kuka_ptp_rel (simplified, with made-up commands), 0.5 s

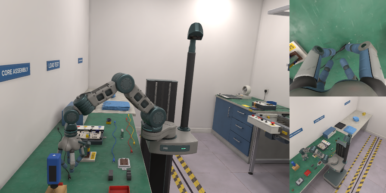R joints 39 29 39 90 7 52 -4, 320 -523 60, -7 -3 -100, 33 -94 0, 26, tips 0 -22 158, 43 0 157, 0 23 158, -33 0 158. Torso joints 576. Base. Camera 1329 -304 607, -97 12 -18, 11 99 6

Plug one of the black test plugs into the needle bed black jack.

PTP_REL {A1 0.47, A2 -0.39, A3 2.81, A4 -1.39, A5 -0.55, A6 -1.26, A7 0.68}
